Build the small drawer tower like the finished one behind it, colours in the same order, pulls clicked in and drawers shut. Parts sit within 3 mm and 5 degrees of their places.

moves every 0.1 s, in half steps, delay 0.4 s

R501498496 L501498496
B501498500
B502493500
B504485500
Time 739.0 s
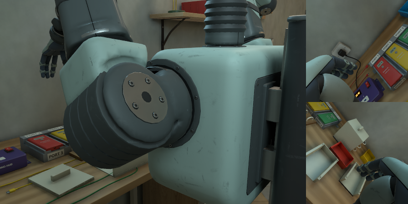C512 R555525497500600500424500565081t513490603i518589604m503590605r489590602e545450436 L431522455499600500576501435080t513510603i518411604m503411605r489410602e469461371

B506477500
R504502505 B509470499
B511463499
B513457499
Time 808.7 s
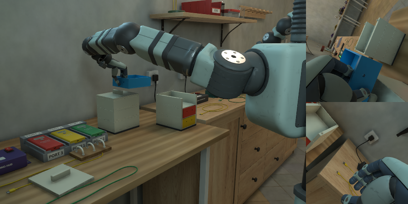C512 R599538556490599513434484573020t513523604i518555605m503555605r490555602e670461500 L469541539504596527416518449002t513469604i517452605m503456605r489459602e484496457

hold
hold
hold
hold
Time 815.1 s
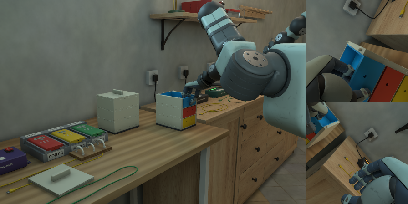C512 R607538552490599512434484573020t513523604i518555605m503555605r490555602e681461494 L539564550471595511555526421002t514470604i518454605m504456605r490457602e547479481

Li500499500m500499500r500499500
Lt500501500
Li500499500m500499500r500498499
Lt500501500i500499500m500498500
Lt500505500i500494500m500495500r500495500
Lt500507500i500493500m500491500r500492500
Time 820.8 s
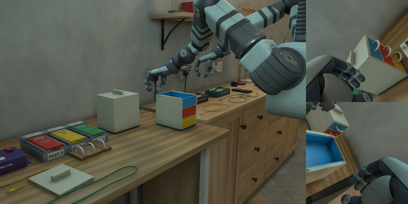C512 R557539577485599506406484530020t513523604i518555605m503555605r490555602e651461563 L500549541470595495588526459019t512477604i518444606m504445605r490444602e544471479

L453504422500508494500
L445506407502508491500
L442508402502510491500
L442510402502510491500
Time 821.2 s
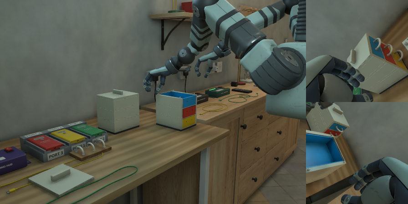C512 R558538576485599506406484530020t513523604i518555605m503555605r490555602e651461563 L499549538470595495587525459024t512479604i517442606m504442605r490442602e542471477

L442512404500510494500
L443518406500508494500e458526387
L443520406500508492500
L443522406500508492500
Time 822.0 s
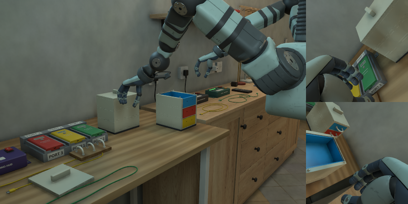C512 R557538576485599506406484530020t513523604i518555605m503555605r490555602e651461563 L476555501481598499584516448031t512482604i517439606m504439605r490438602e523472434

L445526405500508492500
L443526408500510494500e500546446
L443526408498510494500e498544461
L446526409498508492500
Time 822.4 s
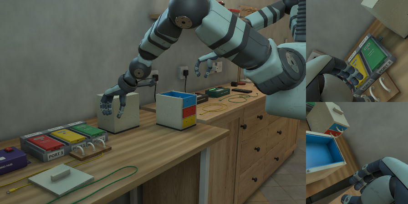C512 R557538576485599506406484530020t513523604i518555605m503555605r490555602e651461563 L464560482486599501581512443031t512482604i517439606m504439605r490438602e521480414

L446526409498508492500
L446526409498508494500
L446526409498508494500
L452530418498508494500
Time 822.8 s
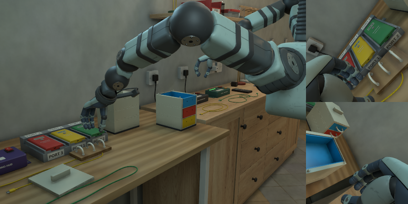C512 R557538576485599506406484530020t513523604i518555605m503555605r490555602e651461564 L452566463492600501578507437031t512482604i517439606m504439605r490438602e521490402

L460534432498506494500
L476538459
L491534484
L501522498
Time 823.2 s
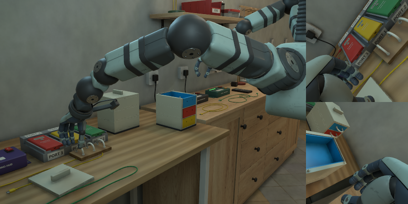C512 R557538576485599506406484530020t513523604i518555605m503555605r490555602e651461563 L441572443497600501574502433031t512482604i517439606m504439605r490438602e519496401

hold
hold
hold
hold
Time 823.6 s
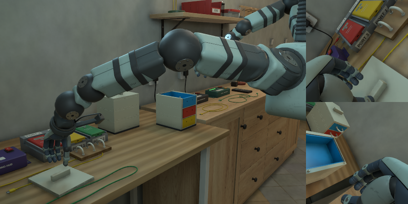C512 R557538576485599506406484530020t513523604i518555605m503555605r490555602e651461563 L435580434500600500572500431031t512482604i517439606m504439605r490438602e516503405

hold
L505496503
L505494505
hold
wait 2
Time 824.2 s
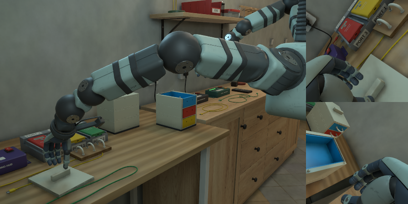C512 R557538576485599506406484530020t513523604i518555605m503555605r490555602e651461563 L435581434500600500572500431031t512482604i517439606m504439605r490438602e515503405

L501506498t500498500i500503500m500502500r500502500
L499514496502502499500t500496500m500501500
L499526498t500499500m500501500r500501500
L501534498t500498500i500502500m500501500r500501500
L502530499t500501500i501500500
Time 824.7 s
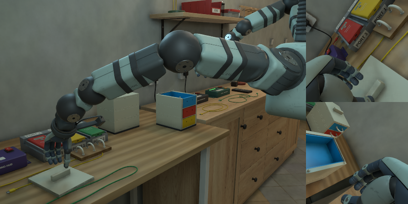C512 R557538576485599506406484530020t513523604i518555605m503555605r490555602e651461563 L435581434500600500572500431031t512482604i517439606m504439605r490438602e516503405

L504522499t500500501
Lt500501500i500499500
L504502499
hold
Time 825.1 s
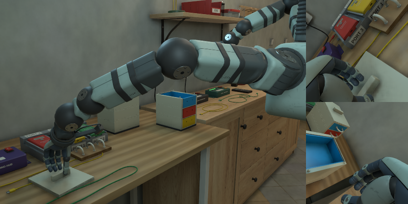C512 R557538576485599506406484530020t513523604i518555605m503555605r490555602e651461563 L434587434501600501572500430026t513480604i517442606m504441605r490440602e514507406

Lt500495500i500504500m500503500r500503500
Li500506500m500505500r500505500
Li500506500m500505500
Lt500496500i500506500m500505500r500505500
Lt500496500i500507500m500505500r500505500
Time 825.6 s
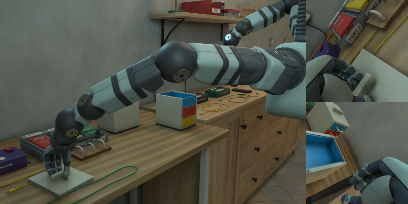C512 R557538576485599506406484530020t513523604i518555605m503555605r490555602e651461563 L434589434500600501572500430027t512481604i518441606m504441605r490441602e514509406

Lt500496500i500507500m500505500r500505500
Lt500496500i500508499m500505500r500505500
Lt500501500i500503499m500505500r500505500
Lm500505500r500505500
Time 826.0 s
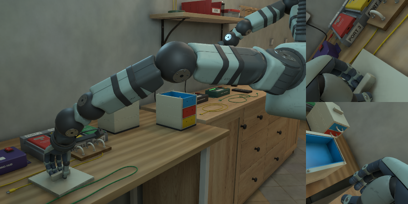C512 R557538576485599506406484530020t513523604i518555605m503555605r490555602e651461563 L434589434500600501572501430016t513475604i518447606m504447605r490446602e514509406

Lt500500499m500506499r500505500
Lt500492498i500505499m500500499r500506500
Lt501487497i500506498r500504500
Lt501484496i499508498m500500499r500502499
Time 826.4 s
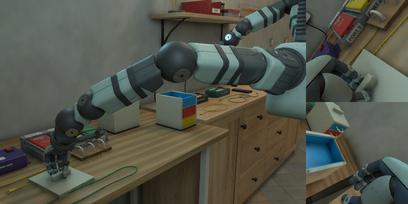C512 R557538576485599506406484530020t513523604i518555605m503555605r490555602e651461563 L434589434500600501572501430009t513474605i518452606m504453606r490452602e514509406

Li499508497m500502499r501503499
L502496501
L502492501r501503498
L502482501
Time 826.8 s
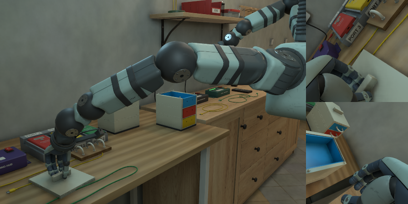C512 R557538576485599506406484530020t513523604i518555605m503555605r490555602e651461563 L434589434500600501572500430008t513475605i518453606m504454605r489457603e514509406

L502468501
L504458501
L504458501
L502468499
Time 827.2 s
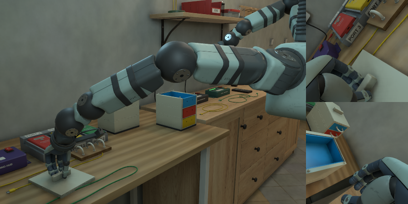C512 R557538576485599506406484530020t513523604i518555605m503555605r490555602e651461563 L434589434500600501572500430007t513474605i518453606m503454605r490457603e514509406

L502484499
hold
hold
hold
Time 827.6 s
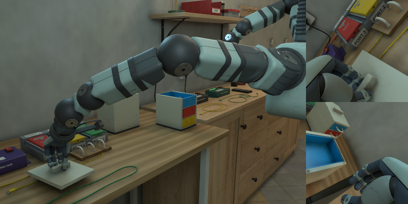C512 R557538576485599506406484530020t513523604i518555605m503555605r490555602e651461563 L434582434500600501572500430007t513473605i518453606m503454605r490457602e515505405

L504468501
L510442508
L530436533e517462485
L551450556500502500500
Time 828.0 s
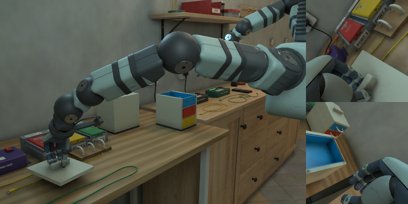C512 R557538576485599506406484530020t513523604i518555605m503555605r490555602e651461563 L434581434500600501572500430007t513473605i518453606m503454605r490457602e515504405

L567462577t499487496i499510496r500502499
L573470584500504500500
L576474587
L576476587500504500500
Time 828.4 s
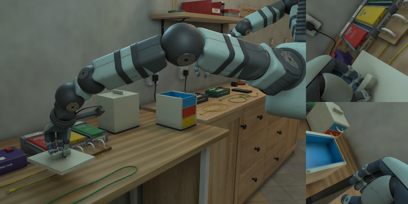C512 R557538576485599506406484530020t513523604i518555605m503555605r490555602e651461564 L436573436500600501572500430007t513473605i518453606m503454605r490457602e518498403

L576476587
L576474589499504498500
L576474589499504498500e500470529
L575476589502504499500
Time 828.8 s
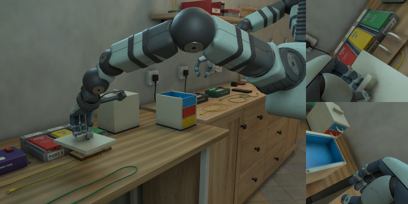C512 R557538576485599506406484530020t513523604i518555605m503555605r490555602e651461564 L450566453500600501570501429007t512474605i517453606m503454605r489457602e522491400

L574476587502504499500
L576476587
L576474587500504500500
L576474587500504500500
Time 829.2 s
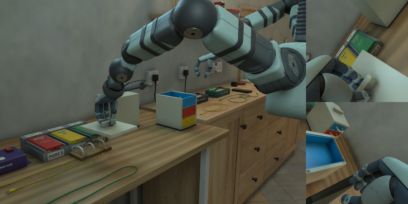C512 R557538576485599506406484530020t513523604i518555605m503555605r490555602e651461563 L465562471501600501568500427007t512474605i517453606m503454605r489457602e523484404

L574474587502504499500
L576476587502504499500e508468575
L573474586500504500500m500501500e511470578
L573474586499504498500e518472580
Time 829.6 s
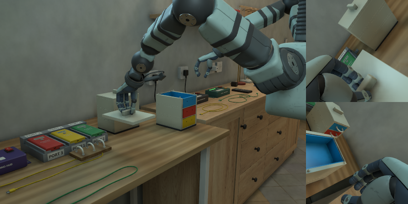C512 R557538576485599506406484530020t513523604i518555605m503555605r490555602e650461563 L480557490501600501567500426007t512474605i517453606m503454605r489457602e523477414

L574472587e523472583
L576474587502504499500
L575478585
L573486586500504500500
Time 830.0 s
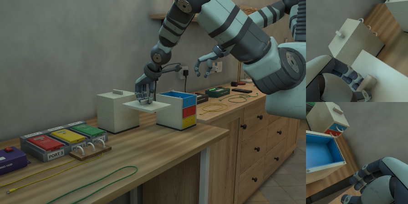C512 R557538576485599506406484530020t513523604i518555605m503555605r490555602e651461563 L496552508501600501565500424007t512473605i517453606m503454605r489457602e526469429

L573490586
L573494584500504500500
L564494576
L552496560502502499500
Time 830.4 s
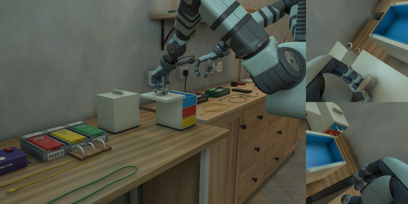C512 R557538576485599506406484530020t513523604i518555605m503555605r490555602e650461563 L511547527501600502563500422007t512473605i517453606m503454605r489457602e531464446

L536496540502502499500
L523498523
L511498509
hold
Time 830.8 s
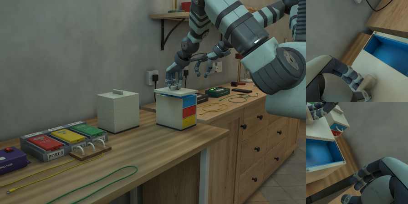C512 R557538576485599506406484530020t513523604i518555605m503555605r490555602e650461563 L525546544501600501561500421007t512473605i517453606m503454605r489457602e540463463

hold
L499498496
hold
hold
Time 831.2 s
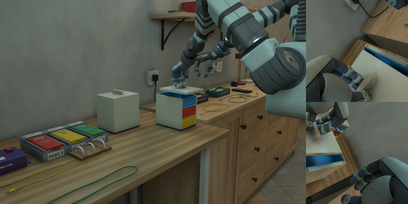C512 R557538576485599506406484530020t513523604i518555605m503555605r490555602e651461564 L531546551502600502560500420007t512473605i517453606m503454605r489457602e543464469

L499498496
L498498492
hold
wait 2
L497500505
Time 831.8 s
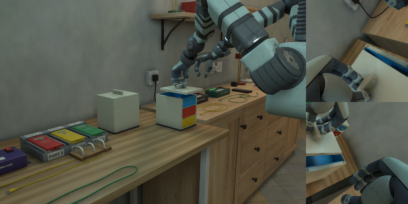C512 R557538576485599506406484530020t513523604i518555605m503555605r490555602e651461564 L531546551502600502560500420007t512473605i517453606m503454605r489457602e543464469

L494502516
L490504532498498501500
L487504543
L487506549500496500500
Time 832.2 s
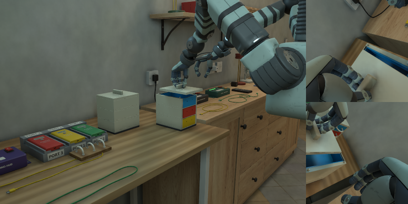C512 R557538576485599506406484530020t513523604i518555605m503555605r490555602e651461564 L530546550502600502560500420007t512473605i517453606m503454605r489457602e543463468

L488508545
L492510525501498502500
L496512507
L499506498
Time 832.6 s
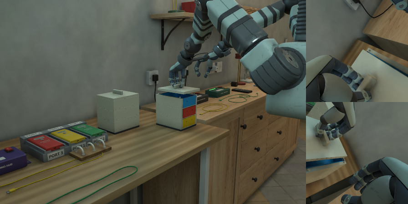C512 R557538576485599506406484530020t513523604i518555605m503555605r490555602e651461564 L528547558502600501561500421007t512473605i517453606m503454605r489457602e544466474

hold
L501498498
hold
hold
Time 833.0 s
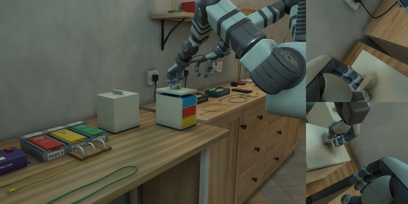C512 R557538576485599506406484530020t513523604i518555605m503555605r490555602e651461564 L526549563501600501562500422007t512473605i517453606m503454605r489457602e545470480

hold
L501502496
L501506496
L501508496
L501510496
L501510496
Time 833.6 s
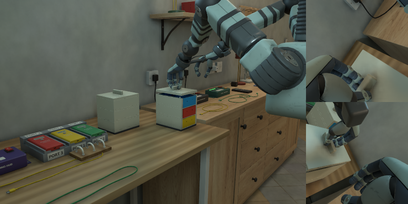C512 R557538576485599506406484530020t513523604i518555605m503555605r490555602e651461564 L526549563501600501562500422007t512473605i517453606m503454605r489457602e545471480

L499506498
L499502498
hold
hold
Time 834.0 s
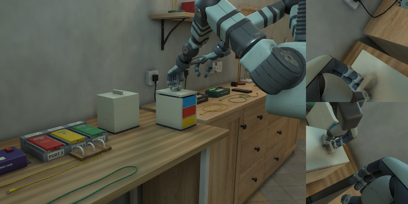C512 R557538576485599506406484530020t513523604i518555605m503555605r490555602e651461564 L526551563501600501562500422007t512473605i517453606m503454605r489457602e545471480

Lt499490497i500508497m500501500
Lt500496499i500503499r500501500
Lt500501500i500499500m500499500r500499500
hold
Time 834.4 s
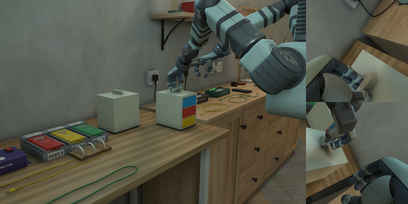C512 R557538576485599506406484530020t513523604i518555605m503555605r490555602e651461564 L526553563501600501562500422007t512473605i517453606m503454605r489457602e545472481

Li500499500r500499500
Lt500501500i500499500m500498500r500499500
Lt500502500i500497500m500497500r500497500
Lt500506500i500492500m500492500r500493500
Lt500507500i500490500m500490500r500486500
Lt500504500i500493500
Lt500500499
hold
Lt500499500
